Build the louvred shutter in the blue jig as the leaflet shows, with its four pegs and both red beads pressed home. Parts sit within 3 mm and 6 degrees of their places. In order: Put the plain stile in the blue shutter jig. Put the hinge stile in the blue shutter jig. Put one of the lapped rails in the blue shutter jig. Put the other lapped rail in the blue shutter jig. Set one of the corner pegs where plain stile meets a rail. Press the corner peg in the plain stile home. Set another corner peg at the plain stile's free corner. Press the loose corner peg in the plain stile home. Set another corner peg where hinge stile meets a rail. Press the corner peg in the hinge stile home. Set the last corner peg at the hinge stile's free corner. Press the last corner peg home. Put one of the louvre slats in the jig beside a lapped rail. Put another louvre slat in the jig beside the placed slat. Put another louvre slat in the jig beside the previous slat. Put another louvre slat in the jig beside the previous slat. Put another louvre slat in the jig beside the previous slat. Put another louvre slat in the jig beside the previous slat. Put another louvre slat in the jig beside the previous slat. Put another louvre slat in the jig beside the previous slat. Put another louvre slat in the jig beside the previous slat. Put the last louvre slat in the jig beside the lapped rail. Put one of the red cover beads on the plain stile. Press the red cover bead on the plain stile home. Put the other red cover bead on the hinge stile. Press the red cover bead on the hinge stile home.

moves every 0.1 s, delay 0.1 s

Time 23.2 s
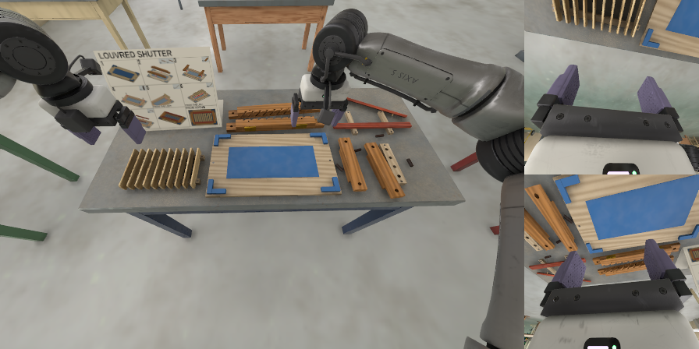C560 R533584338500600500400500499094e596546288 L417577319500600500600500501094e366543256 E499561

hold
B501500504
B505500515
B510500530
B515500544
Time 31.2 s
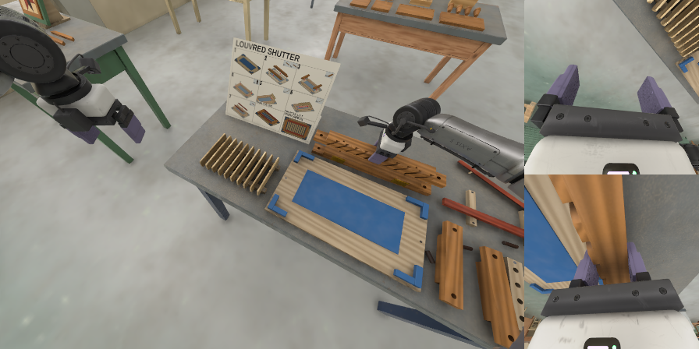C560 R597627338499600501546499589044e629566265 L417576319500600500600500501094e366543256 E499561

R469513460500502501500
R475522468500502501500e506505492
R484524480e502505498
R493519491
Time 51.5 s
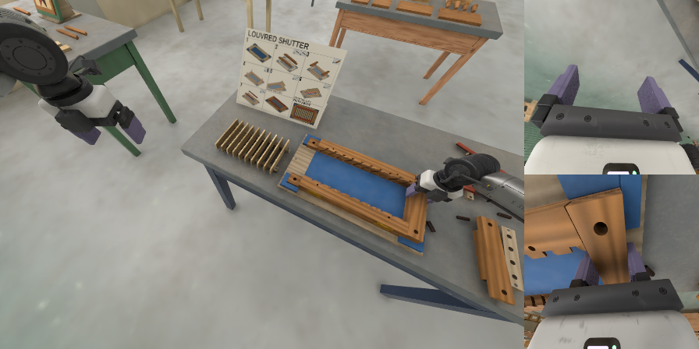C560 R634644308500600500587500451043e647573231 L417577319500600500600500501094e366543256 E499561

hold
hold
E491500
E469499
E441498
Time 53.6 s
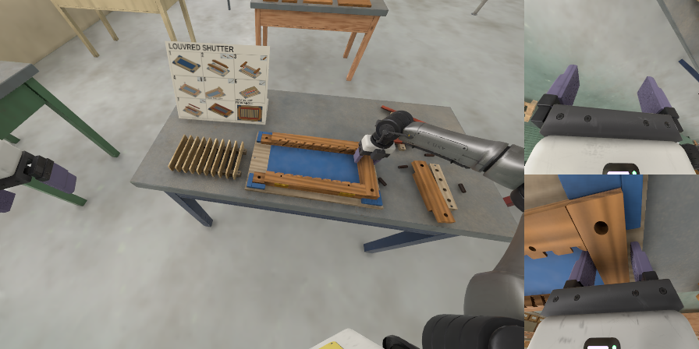C559 R601643350500600500599500484055e640573282 L393577286500600500594500535094e367543209 E479560

R509468496
R521469492500499500500
R534477487500498500500
R543488482500497500500
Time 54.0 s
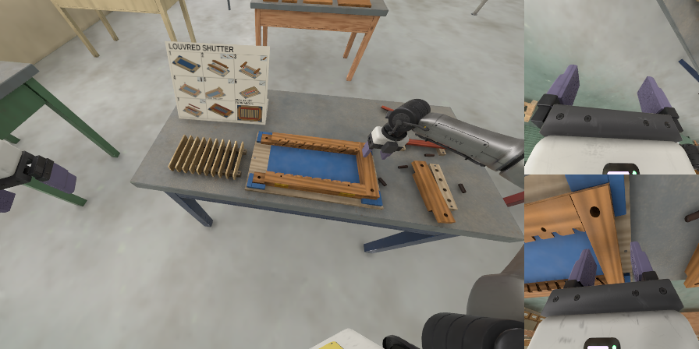C559 R605631348500600500599500484055e643571277 L393577286500600500594500535094e367543209 E479560

R548497480499497500500
R550503480500497500500
R550506480500497500500
R550508480e512502470 Le500500500
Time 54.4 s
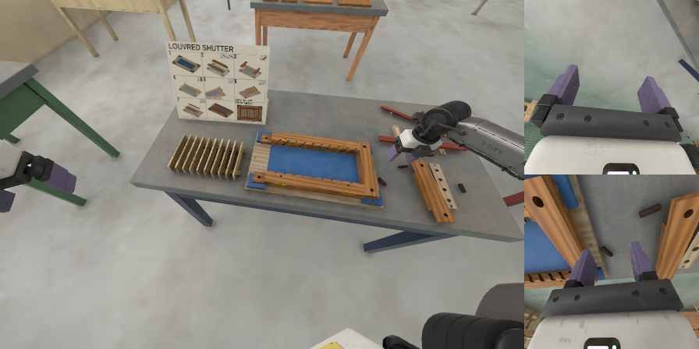C559 R624629341500600500599500488055e650569264 L393577286500600500594500535094e367543209 E479560

R550510480500498500500
R545513482500497500500
R540515483
R527515489
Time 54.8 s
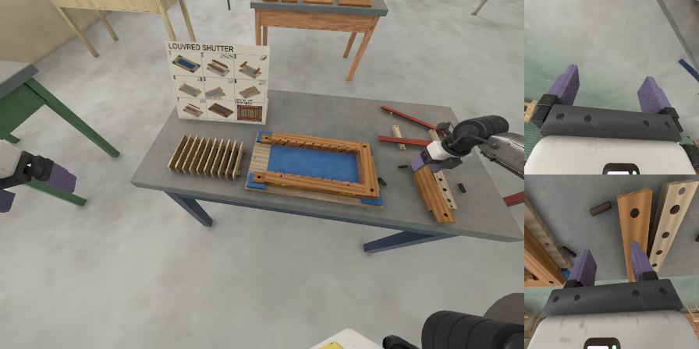C559 R645633332499600500600501492055e654570253 L393577286500600500594500535094e367543209 E479560

R515513494
R506508498
hold
hold
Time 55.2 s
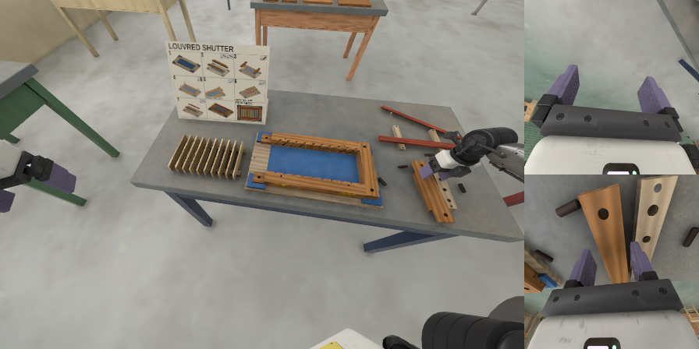C559 R653638329500600500600500493055e655570250 L393577286500600500594500535094e367543209 E479560

hold
hold
R500505501
R500510501500499500500
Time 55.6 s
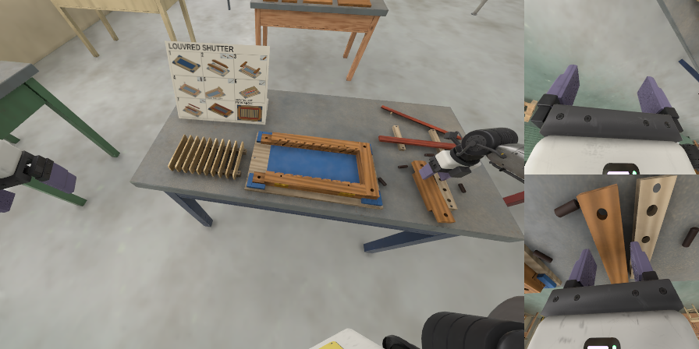C559 R653638329500600500600500493055e655570250 L393577286500600500594500535094e367543209 E479560

R500515500
R500517500
R500516499
R500512500
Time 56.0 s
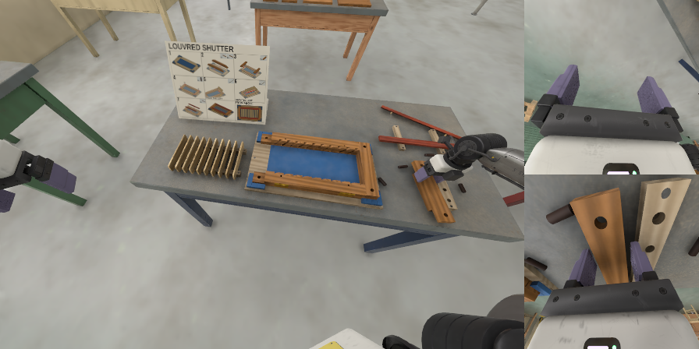C559 R653644329500600500600500493055e654570252 L393577286500600500594500535094e367543209 E479560

R500510500501500500477
hold
hold
hold
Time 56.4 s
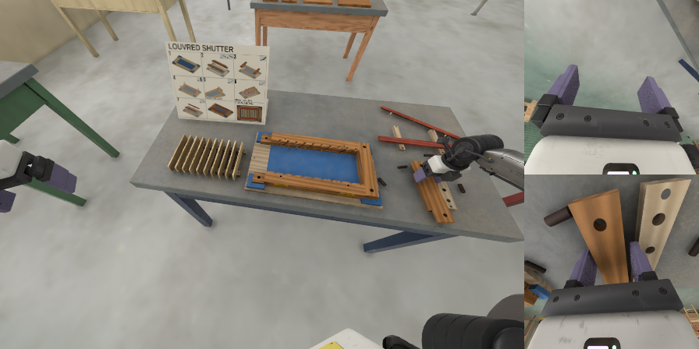C559 R653645329502600500600498493054e654570252 L393578286500600500594500535094e367543209 E479560

hold
hold
hold
hold
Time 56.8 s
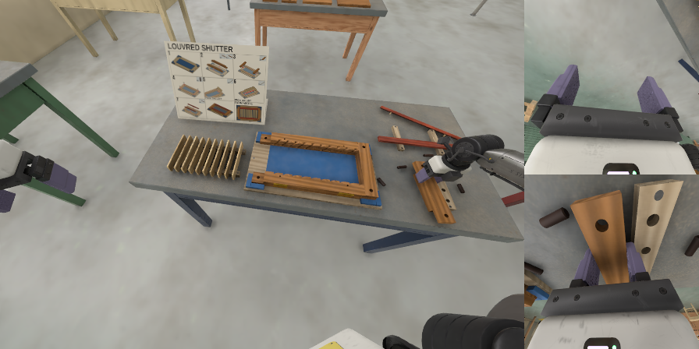C559 R654645329503600500600497493043e654570252 L393578286500600500594500535094e366543209 E479560

R494509500501499503511
hold
hold
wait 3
R499508500
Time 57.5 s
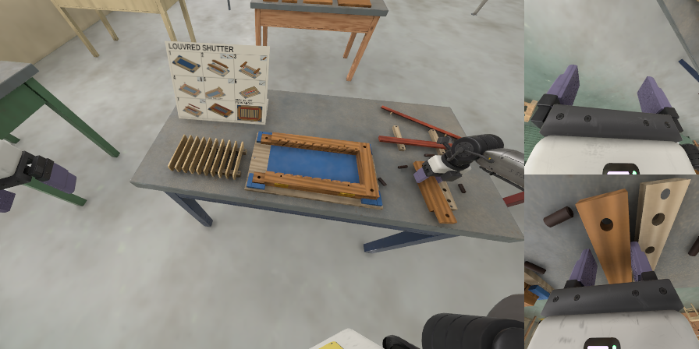C559 R653645329502600500600498492054e654570252 L393577286500600500594500535094e367543209 E479560

R499503500
R499496500
R499490500
R500486500
